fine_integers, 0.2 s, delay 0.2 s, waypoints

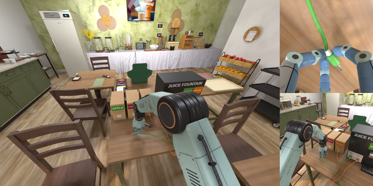R 493 199 843, -4 4 -100, -53 85 5, 10, tips 0 -8 144, 17 12 146, -9 1 142. Base. Camera 63 206 1496, 83 -3 -56, -4 -100 0
49307,19918,84299,8520,-29973,-763,967,0,-835,14393,1707,1192,14634,-924,123,14242,0,0,0

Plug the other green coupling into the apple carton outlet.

49402,19901,85680,8514,-29951,-771,0,0,-154,14116,326,164,13938,-55,81,13899,-16,-42,0
